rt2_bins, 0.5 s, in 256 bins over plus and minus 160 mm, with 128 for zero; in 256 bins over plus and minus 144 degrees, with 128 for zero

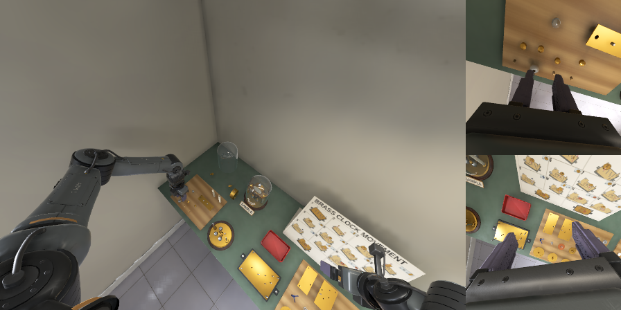R 404 -248 347, 24 9 -97, 35 -94 0, 94. L 344 479 80, -17 1 -99, -1 -100 -1, 34. Base. Camera 221 40 967, 49 32 -81, 55 -84 0

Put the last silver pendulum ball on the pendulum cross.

0 128 128 128 128 128 128 0 128 139 112 128 130 127 162 128 128 128
